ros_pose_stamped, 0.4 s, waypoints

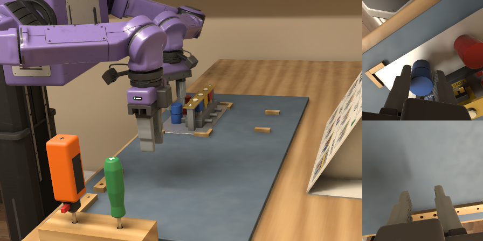R 430 -391 127, 0 0 -100, -6 -100 0, 35. L 351 30 67, 0 0 -100, 72 69 0, 33. Base. Camera 807 -1419 558, -27 90 -34, 96 27 -7
right_pose: {position: {x: 0.4297, y: -0.3908, z: 0.1275}, orientation: {x: -1.000, y: 0.030, z: 0.000, w: 0.001}}
right_gripper: {position: 0.0345}
left_pose: {position: {x: 0.3511, y: 0.0302, z: 0.0667}, orientation: {x: 0.392, y: 0.920, z: 0.000, w: 0.000}}
left_gripper: {position: 0.0329}
base: {forward: 0.0000, left: 0.0000, turn_left: 0.000}

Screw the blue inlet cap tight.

right_pose: {position: {x: 0.4303, y: -0.3910, z: 0.1273}, orientation: {x: -1.000, y: 0.029, z: 0.000, w: 0.001}}
left_pose: {position: {x: 0.3570, y: 0.0316, z: 0.0675}, orientation: {x: 0.650, y: 0.760, z: -0.001, w: 0.003}}
left_gripper: {position: 0.0000}
base: {forward: -0.0001, left: 0.0001, turn_left: 0.000}
